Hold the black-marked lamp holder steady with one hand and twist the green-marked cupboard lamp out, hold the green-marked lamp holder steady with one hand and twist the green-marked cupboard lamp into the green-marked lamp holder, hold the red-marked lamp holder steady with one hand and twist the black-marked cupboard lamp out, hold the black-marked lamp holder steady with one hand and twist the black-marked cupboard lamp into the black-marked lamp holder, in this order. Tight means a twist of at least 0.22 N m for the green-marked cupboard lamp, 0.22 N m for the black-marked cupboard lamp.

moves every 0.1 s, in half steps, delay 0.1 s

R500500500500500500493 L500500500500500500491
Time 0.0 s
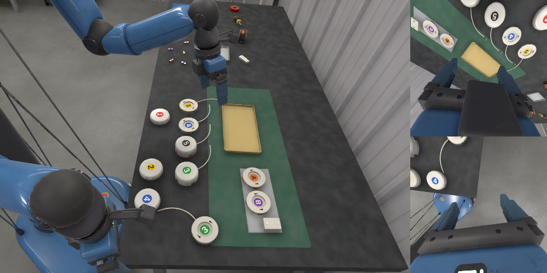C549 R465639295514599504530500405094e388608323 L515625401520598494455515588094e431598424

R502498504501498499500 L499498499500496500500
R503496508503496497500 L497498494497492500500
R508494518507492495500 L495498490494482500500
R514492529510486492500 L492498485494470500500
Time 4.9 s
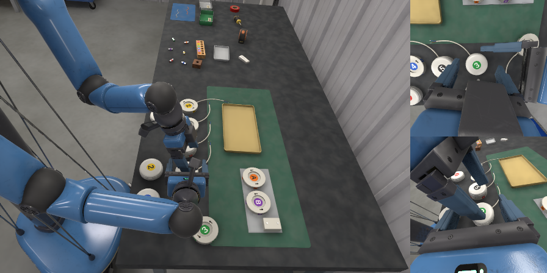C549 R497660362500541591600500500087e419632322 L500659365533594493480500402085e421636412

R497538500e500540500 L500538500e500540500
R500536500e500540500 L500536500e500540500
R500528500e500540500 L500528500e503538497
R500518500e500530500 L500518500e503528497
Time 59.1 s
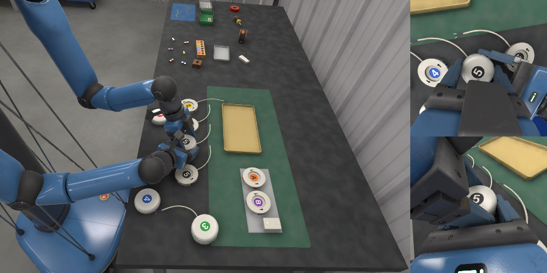C549 R496679394539550577589500455075e395655334 L497676393532594488466500406074e411654427

L500510500
L499508501500504500500
L499508501500506500500
L500508500500508500500
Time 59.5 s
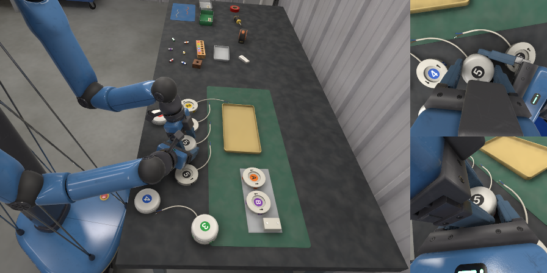C549 R496679394539550577589500455075e395655334 L497677393532594488465500406074e411655427

L500508500500508500500
R500498500500500500500 L500508500500508500500
L500506500500510500500
L500502500500514500500
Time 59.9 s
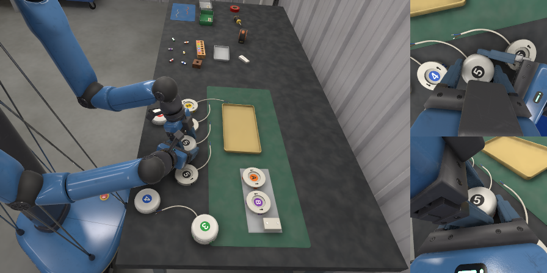C549 R496679394539550577589500455075e395655334 L497677393531594487460500408074e411655428

R499498501500500500490 L499500499500518500500
L499500499500522500500
L499500499500524500500
L499500499500522500500
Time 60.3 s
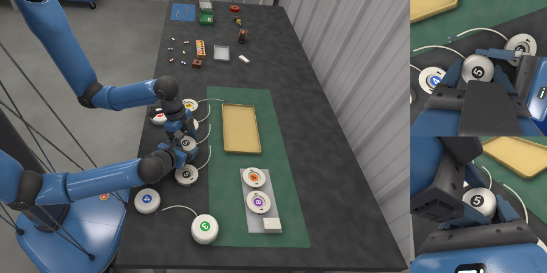C549 R496679394539550577589500454075e394655334 L497678393529594482449500414074e411655428

L499500499500520500500
L499500499500520500500
L499500499500518500500
L499500499500514500500
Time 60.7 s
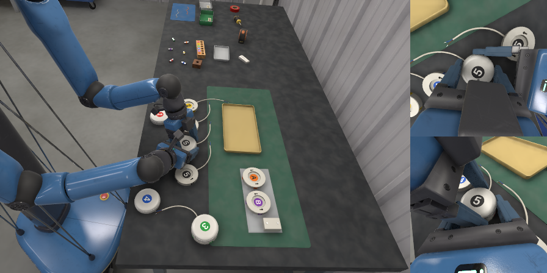C549 R496679395541550576588500453075e394655334 L497678392527594479438500421074e412654428

L499500499500512500500
L499498499
L497494500
R497500500
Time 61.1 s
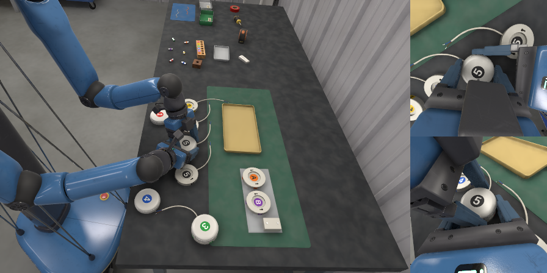C549 R496679395541550576588500452075e393655334 L497678392526594478435500424074e412654428

hold
hold
L499500499
R499502499500492500512 L499502499500508500511
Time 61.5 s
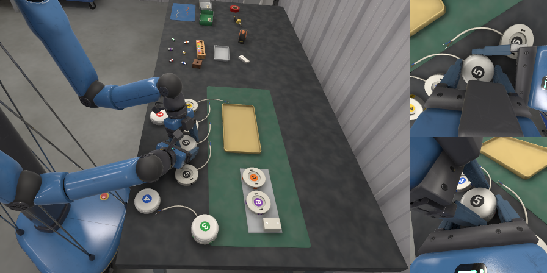C549 R496679395541550576588500452075e393655334 L497677392526594478435500424074e412654428

hold
hold
hold
hold
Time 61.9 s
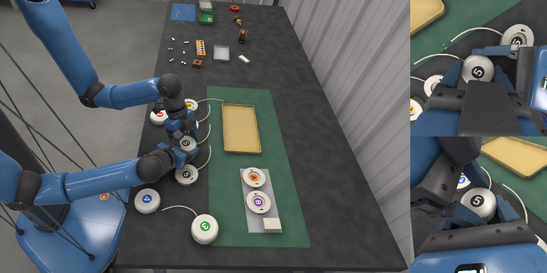C549 R496679394541550576588500452080e393655334 L497678392526594478434500425078e412654428

hold
hold
hold
R497484497 L500484500
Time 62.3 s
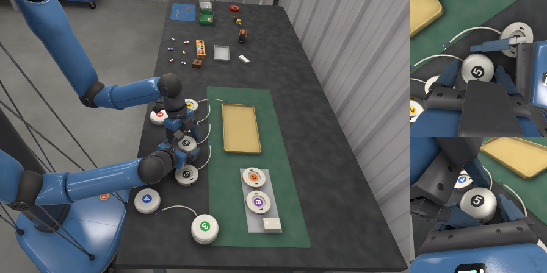C549 R496679394539550577589500455087e394655334 L497678392525594477432500426085e412654429

R495468493 L500464500
R494448483 L501442496
R494436468501502499500 L504430484
R504452439503506497500 L510450450501500501500
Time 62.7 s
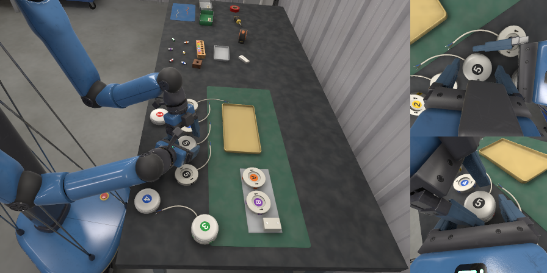C549 R495672393539550577589500455087e394655333 L497670392525594477432500427085e415653427

R513480412503508497500 L517480416503498503500
R521500397503510497500 L521500397
R522506393504510496500 L522506393501498501500
R521506394504510496500 L522508396501498501500
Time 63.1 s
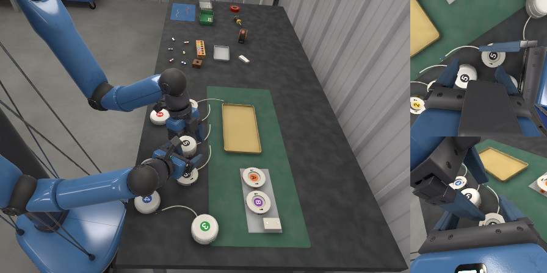C549 R497666375545548576586499450087e393655330 L500664376525595478433501426085e424649419

R521506397504512496500 L522506396
R522506396504512496500 L522506396501498499500
R522506396503510497500 L522506396503496500500
R522504396503510497500 L523508394
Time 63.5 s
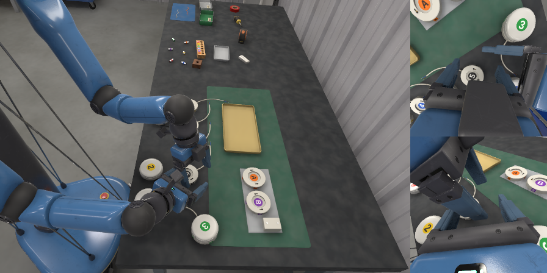C549 R502668351552543573582498443087e394655325 L505666353524595481434501425085e431642406

R522506396504512496500 L523508394500498500500
R519506399504512496500 L522506398500498500500
R517504407503510497500 L520504407500498500500
R514502431500508497500 L514504431
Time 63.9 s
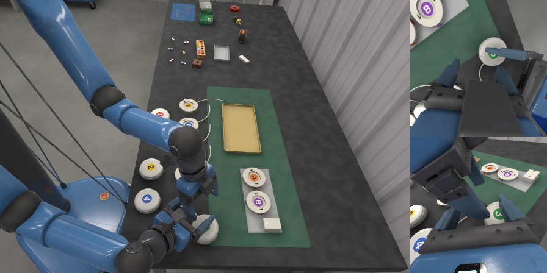C549 R507669328559539570577498436087e399653318 L511668330524596483436502424085e438629392

R509502457 L509502457500500500500
R503500481500502500500 L506500481
hold
L499500501
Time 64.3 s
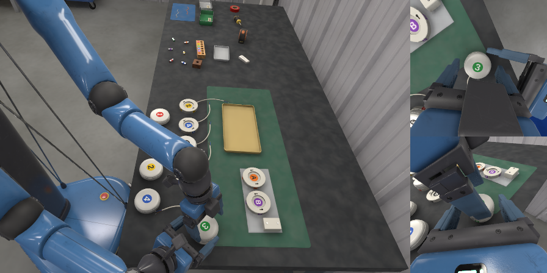C549 R509670317562538568575497434087e402652314 L513668319523596484436502423085e442620384

R500498500
hold
R500500500
hold
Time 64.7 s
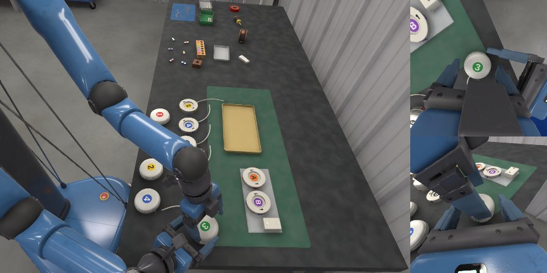C549 R509669317562538568575497433087e402652314 L513668319523596483436502423085e442620384

hold
hold
R505512507 L500512500
R510524512 L501526499
R515530513 L501532501
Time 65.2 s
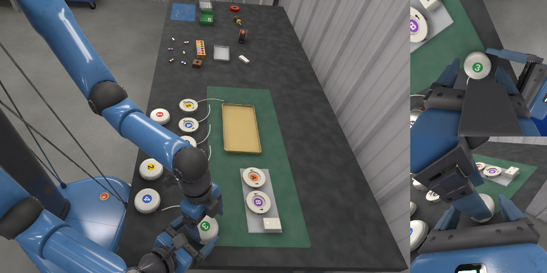C549 R510671318562539568575497433087e402652315 L513669319524596483436502423085e442620384

R513530512 L501530501
R509526511 L500526500
R505520507 L500518500
R502510504 L500510500
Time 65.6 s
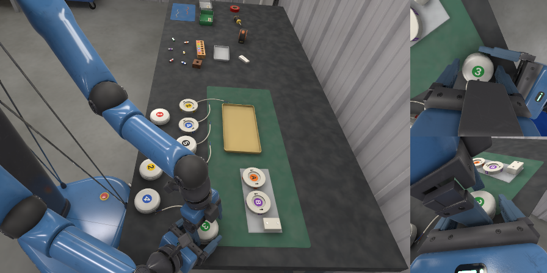C549 R512677321562538568575497434087e403651315 L513676319523596483436502423085e442620385

hold
hold
R500500500500500500486 L500498500500498500482
hold
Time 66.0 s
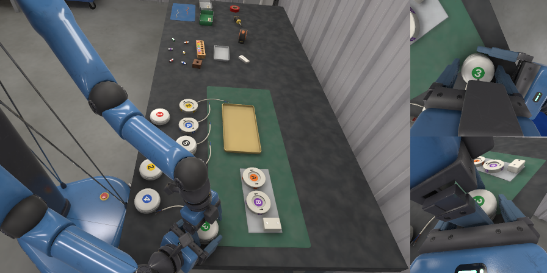C549 R513678321562538568575497433087e404651315 L513678319523596483436502423085e442620385

hold
hold
hold
hold
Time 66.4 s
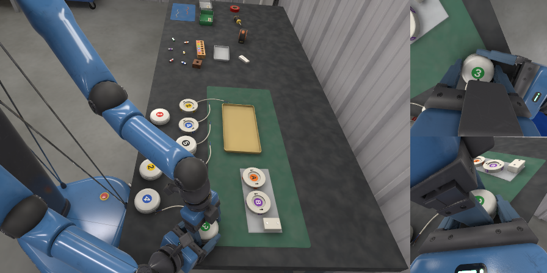C549 R513678321562538568575497433075e404651315 L513677319524596483436502423074e442620384

R497500500500500500496
hold
L499498501500500500490
hold
R500500500 L500498500
hold
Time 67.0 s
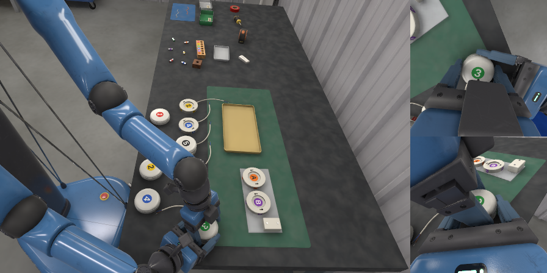C549 R513678321562538568575497433075e404651315 L513677319523596483436502423074e442620385

hold
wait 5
L500498500500504500500
L500500500500508500500
L500500500501510499500
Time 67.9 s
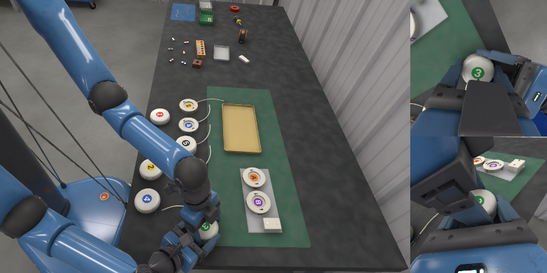C549 R513678321562538568574497433075e404651315 L513677319523596483435502424074e442620385

L499500499501514499500
L499500499500518500500
R500500500500500500490 L499498499500522500500
L499498499501524499500
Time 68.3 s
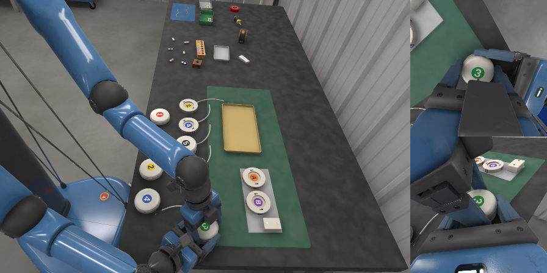C549 R513678321563538568574497433075e403651315 L513677319521596481427503432074e442620385

L499498499500522500500
L500498500500518500500
R499500501 L500498500500514500500
L499498501500512500500
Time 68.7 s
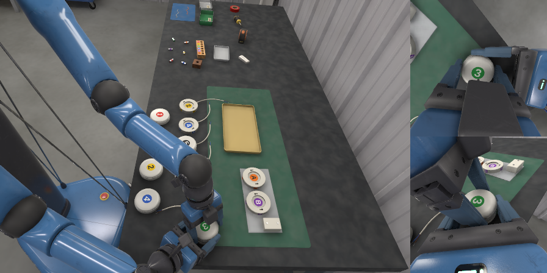C549 R513678321564538567573497432075e403651315 L513677318518596479418503442074e443620385

L499498501501512499500
L500494500
L499492499
L499492499500508500500
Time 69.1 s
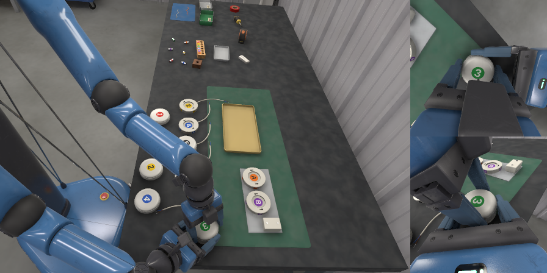C549 R513678321565538566572497431075e402652316 L513677318518596479417503445074e444620386

hold
hold
L499494501
hold
